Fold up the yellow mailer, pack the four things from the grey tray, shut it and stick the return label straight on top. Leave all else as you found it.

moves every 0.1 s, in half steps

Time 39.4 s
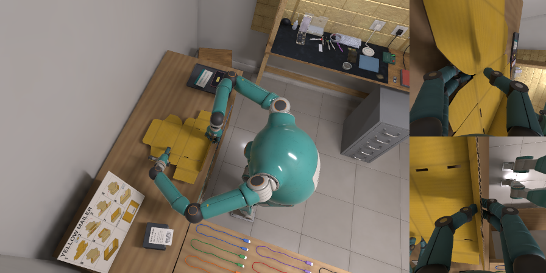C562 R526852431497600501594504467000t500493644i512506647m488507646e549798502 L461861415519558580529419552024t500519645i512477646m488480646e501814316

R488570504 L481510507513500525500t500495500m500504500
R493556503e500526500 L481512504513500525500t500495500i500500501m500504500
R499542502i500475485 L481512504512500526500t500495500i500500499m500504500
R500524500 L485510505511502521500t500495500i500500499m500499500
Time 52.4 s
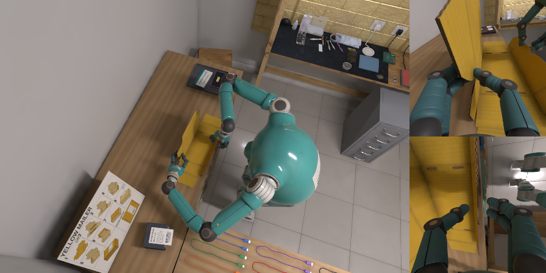C562 R533858428485599506592516465030t500476646i512524647m488523647e547800499 L482851407526526593594514469000t500499641i512484645m488487645e518837298

R482552498497506493500t500505500i500495500m500495500
R491536504t500505500i500495500m500495500
R495516504t500505500i500495500m500495500
R497504501t500505500i500495500m500495500
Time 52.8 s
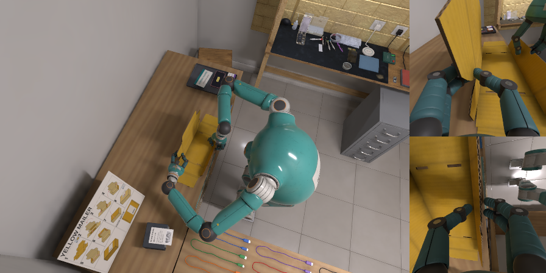C562 R531865428487599506592514463018t500482646i512518647m488517647e547805499 L482851407526526593594514469000t500499641i512484645m488487645e518837298

Rt500505500i500495500m500495500 Lt500482488i500519491m500522489
Rt500505500i500495500m500494500
Rt500505500i500495500m500494500
Rt500505500i500495500m500494500
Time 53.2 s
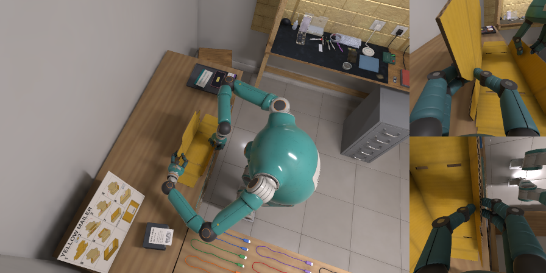C562 R531865428487599506592514463006t500488646i512512647m488511647e547805499 L482851407526526593594514469000t500499641i512484644m488487645e518837298

Rt500505500i500495500m500494500
Rt500505500i500495500m500494500
Rt500501500i500495500m500499500
Rt500506497i500496498m500494497
Rt500518490i500488493m500485492
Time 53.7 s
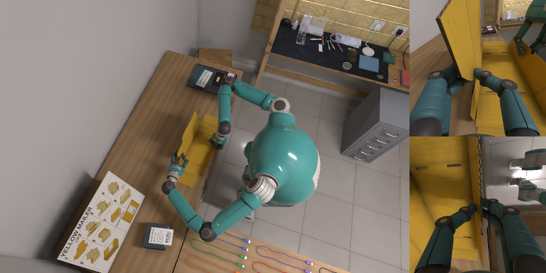C562 R531865428487599506592514463000t500491646i512508647m488508647e547805499 L482851407526526593594514469000t500499641i512484644m488487645e518837298

Rt500528482i500480488m500477487
Rt500530480i500477488m500475486
Ri500478488m500475486
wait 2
R500506500
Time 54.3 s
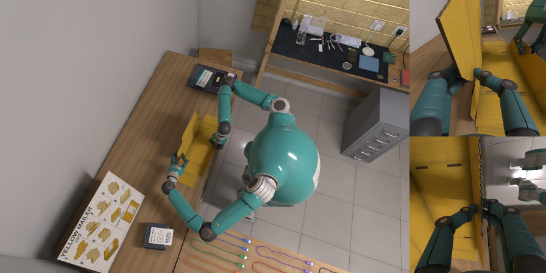C562 R531865428487599506592514463000t500493644i512507646m488507647e547805499 L482851407526526593594514469000t500499641i512484644m488487645e518837298

R500510500
R497510501499500497500
R493510503497500493500
R490508505496502491500
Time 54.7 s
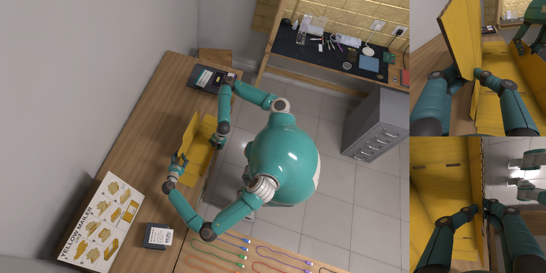C562 R531866428489599505592512463000t500494644i512507646m488507646e547806500 L482851407526526593594514469000t500499641i512485644m488487645e518837298

R487508506496502488500
R484508507496500488500t500527483
R484508507496500488500
R484508507496500488500
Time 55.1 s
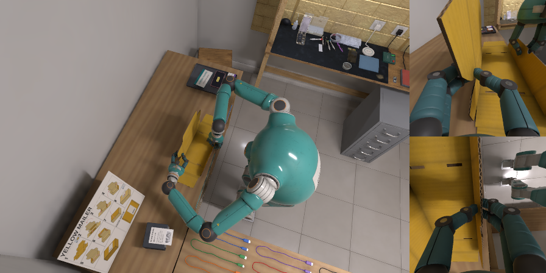C562 R529865429499600501593502463000t500494644i512507646m488507646e548806501 L482851407526526593594514469000t500499641i512485644m488487645e518837298

R484510507496500488500 Lt500483489i500519491
R484510507496502491500
R487510506497502493500
hold
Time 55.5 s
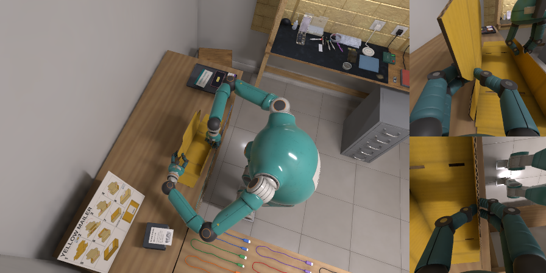C562 R527865430505600498592495462000t500493644i512507645m488507646e549807502 L482851407526526593594514469000t500499641i512485644m488487645e518837298

hold
hold
R496512507500492500500 L504502493500494500500
R496512510500486500500 L510502487500488500500
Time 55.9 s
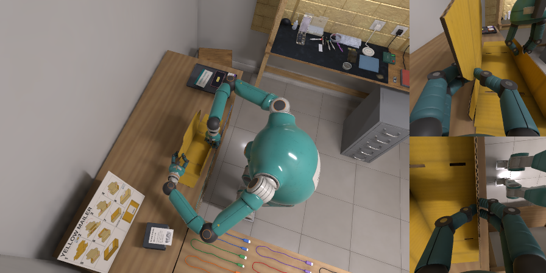C562 R527865430505600497594494466000t500493644i512507645m488506646e549807502 L483851406524526594595514472000t500499641i512485644m488487645e519837297

R496512510 L507502488500490500500
hold
hold
hold
Lt500491495i500510496m500512495
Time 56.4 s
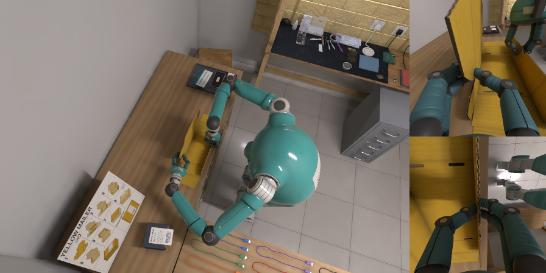C562 R526865430505600498595495468000t500493644i512507645m488506646e549807502 L483851405521526594596514475000t500500642i512485644m488487645e521836294

Lt500500499i500501500m500501500
Lt500501500i500499500m500499500
Lt500502500i500497500m500497500
Lt500503500i500497500m500497500
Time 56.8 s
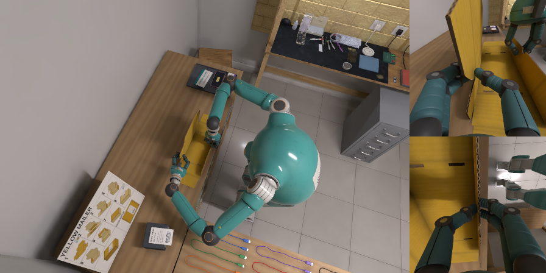C562 R526865430505600498595495468000t500493644i512507645m488506646e549807502 L483852405521526594596514475002t500502642i512482645m488484646e521836294

Lt500514502i500491501m500492500
Lt500521502i500487501m500489500
Lt500519502i500488501
Lt500512502m500496501
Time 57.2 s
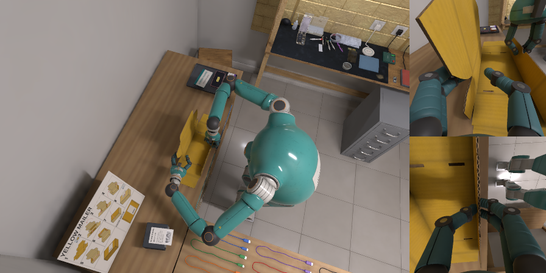C562 R526865430505600498595495468000t500493644i512507645m488506646e549807502 L483852405521526594596514475033t500522644i512470646m488474646e521836294

Lm500500501
Li500498501
Lt500501500i500500501m500502500
Li500502500
Li500505500
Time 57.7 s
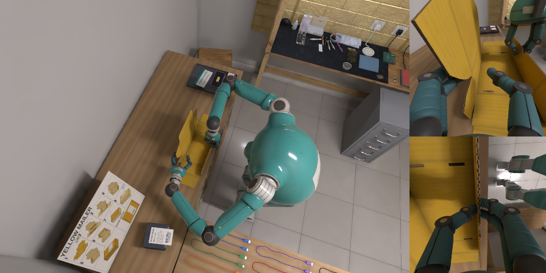C562 R526865430505600498595495468000t500493644i512507645m488506646e549807502 L483852405521526594596514475038t500526645i512468647m488474647e521836294

Li500506500
Li500506500m500502499
L497498489m500501499
L493492470i500504500
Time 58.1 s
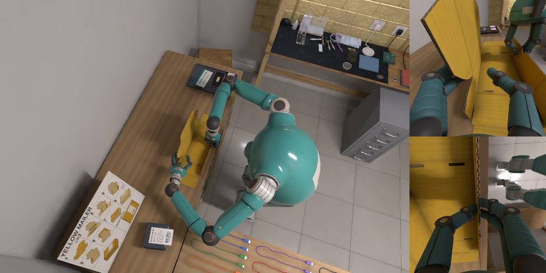C562 R526865430505600498595495468000t500493644i512507645m488506646e549807502 L483851405521526594596514475034t500526645i512473647m488475647e521836294

L487486445501500503500m500499500
L486480425501504510500
L490484430504514528500i500502499
L501492453507526554500e506496490
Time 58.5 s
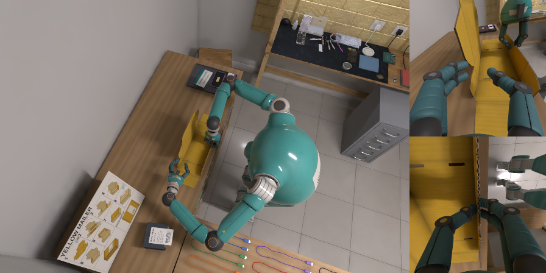C562 R526865430505600498595495468000t500493644i512507645m488506646e549807502 L481848390522527594593524471033t500526645i512476647m488475646e525833287

L507500474509534569500i500499500e500504500
L510502480510538575500e498506503
L510500480511538577500e501506503
L511500479511538577500e504504500
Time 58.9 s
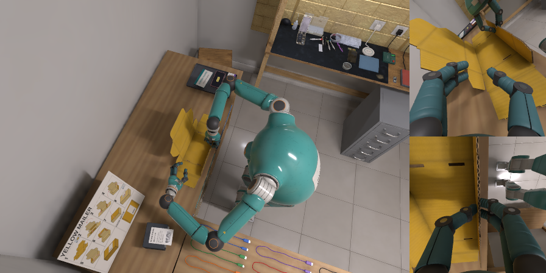C562 R526865430505600498595495468000t500493644i512507645m488506646e549807502 L483848385530534589557569455034t500526645i512475647m488475646e525834287

L513500480509538576500e507502497
L513502480509536576500e505502496
L517504480512538576500e514506490
L524504480514540575500e520508487
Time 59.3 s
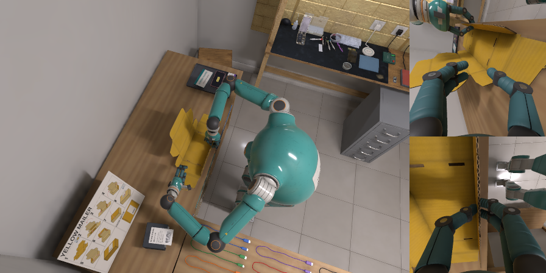C562 R526865430505600498595495468000t500493644i512507645m488506646e549807502 L486848380531544584498589454034t500526645i512475647m488475646e527835286

L533506478516542573500
L543510477518542573500
L547514477519544571500
L549514479520546569500
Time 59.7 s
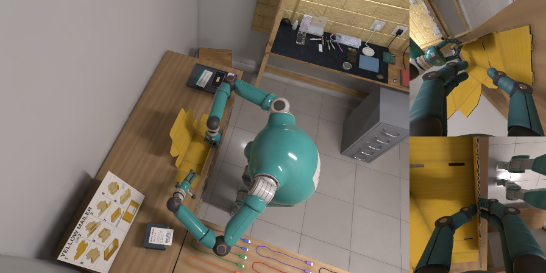C562 R526865430505600498595495468000t500493644i512507645m488506646e549807502 L495850375531550581440576476034t500526645i512475647m488475646e535839282

L547512477520546569500
L547512477520544569500
L549512479519544571500
L549512479519546571500
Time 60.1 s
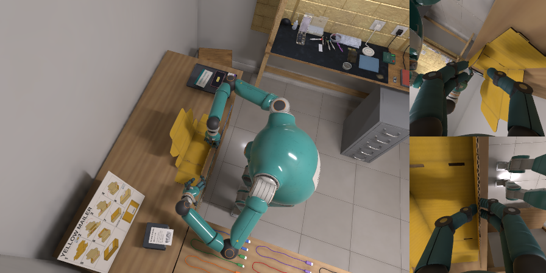C562 R526865430505600498595495468000t500493644i512507645m488506646e549807502 L504853370530553579409542506034t500526645i512475647m488475646e545845280

L540510480517540560500e542518489
L530508486511528542500
L517506492507516523500
hold
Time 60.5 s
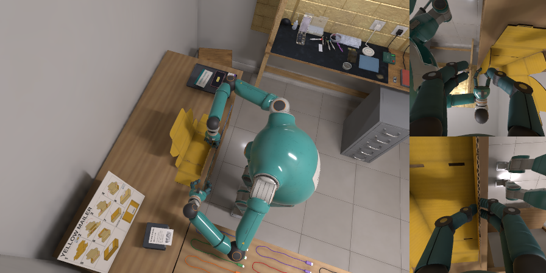C562 R526865430505600498595495468000t500493644i512507645m488506646e549807502 L512855366528556578406501533034t500526645i512475647m488475646e552848278

Rm500475486 L499500502501502503500
L499500502
hold
L513512506
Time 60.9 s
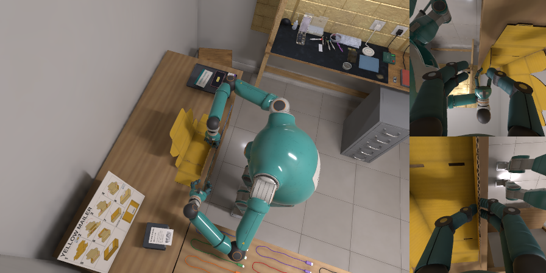C562 R526865430505600498595495468000t500493644i512507645m488506646e549807502 L512855366528556578406500534034t500526645i512475647m488475646e552848278

L535530515
L549542528
L546544540
L525536551
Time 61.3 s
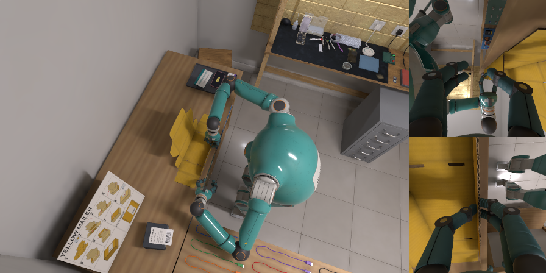C562 R526865430505600498595495468000t500493644i512507645m488506646e549807502 L521863371528556578406500534034t500526645i512475647m488475646e559853279

L497526557
L472516553
L451508540
L447502535
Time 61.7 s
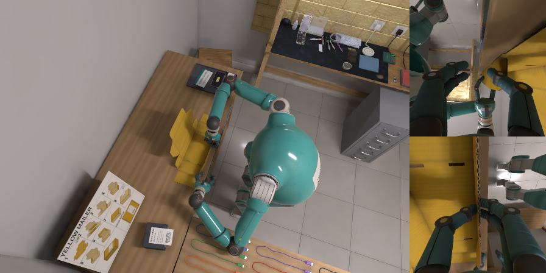C562 R526865430505600498595495468000t500493644i512507645m488506646e549807502 L517867382528556578406500534033t500526645i512475647m488475646e551857286

L452500539
L469498546t500501500
L492494554
L512490557t500502501
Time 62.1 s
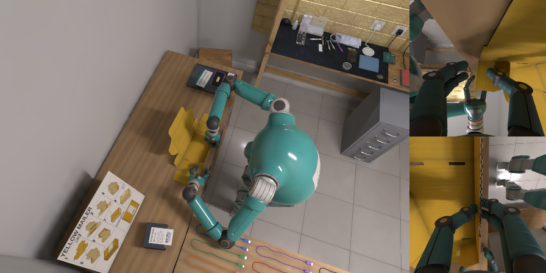C562 R526865431505600498595495468000t500493644i512507645m488506646e549807502 L510866391528556578406500534033t500525645i512475647m488475646e542858293

L519490557
L515494545
L508498529
Rt500527483i500477487 L505500515
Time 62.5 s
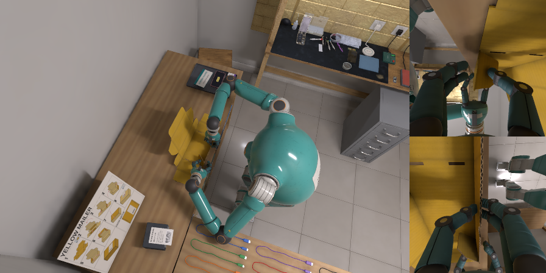C562 R526865430505600498595495468000t500493644i512507645m488506646e549807502 L513864400528556578406500533035t500527646i512475647m488475646e538860298

hold
R500510504501498498500 L500500504
hold
hold
